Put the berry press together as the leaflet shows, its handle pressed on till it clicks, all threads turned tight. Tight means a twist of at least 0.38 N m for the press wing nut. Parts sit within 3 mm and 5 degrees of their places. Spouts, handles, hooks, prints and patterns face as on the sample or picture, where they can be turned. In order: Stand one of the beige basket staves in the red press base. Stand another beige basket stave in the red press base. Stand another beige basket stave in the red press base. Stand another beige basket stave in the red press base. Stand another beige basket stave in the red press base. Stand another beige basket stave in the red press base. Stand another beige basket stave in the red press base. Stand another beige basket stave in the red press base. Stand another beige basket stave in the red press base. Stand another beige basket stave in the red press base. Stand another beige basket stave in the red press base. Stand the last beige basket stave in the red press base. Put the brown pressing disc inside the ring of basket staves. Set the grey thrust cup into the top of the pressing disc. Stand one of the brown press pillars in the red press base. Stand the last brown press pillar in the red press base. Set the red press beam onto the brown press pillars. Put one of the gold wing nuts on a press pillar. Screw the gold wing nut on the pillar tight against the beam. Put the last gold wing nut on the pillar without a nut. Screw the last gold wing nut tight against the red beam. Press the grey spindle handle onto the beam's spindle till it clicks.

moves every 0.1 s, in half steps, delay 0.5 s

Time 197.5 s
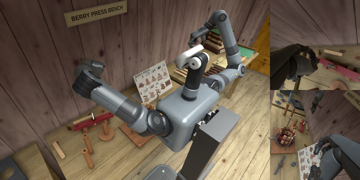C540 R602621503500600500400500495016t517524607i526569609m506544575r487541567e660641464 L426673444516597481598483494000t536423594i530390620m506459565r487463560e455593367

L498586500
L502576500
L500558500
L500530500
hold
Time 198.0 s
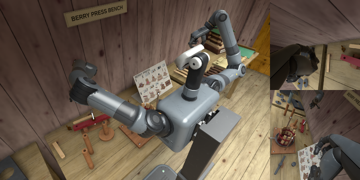C540 R602621502500600500400500495016t517524607i526569609m506544575r487541567e661641464 L412679431507592461600493501000t536423594i530390620m506459565r487463560e451600370

hold
hold
B507500500
L500500500 B521500500
B533500500
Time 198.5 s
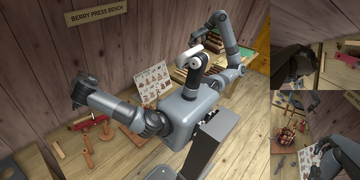C540 R602621503500600500400500495016t517524607i526569609m506544575r487541567e661641464 L412694431506592461600493500000t536423594i530390620m506459565r487463560e450605373

B535500500
B527500500
hold
hold
hold
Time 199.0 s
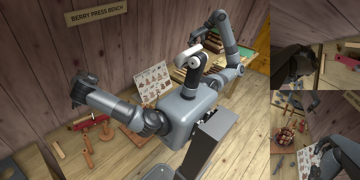C540 R598620507499600501400499495016t517524607i526569609m506544575r487541567e656641470 L408693436506592462600494500000t536423594i530390620m506459565r487463560e445605379

hold
hold
hold
hold
hold
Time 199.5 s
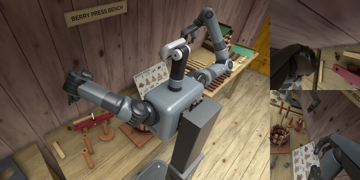C540 R591621515500600500400500495016t517524607i526569609m506544575r487541567e651642475 L402695443507592461600493501000t536423594i530390620m506459565r487463560e440604383

hold
hold
R508498490
R500508500e500508500 L500508500e500508500
R494522507e500520500 L495524505e500520500
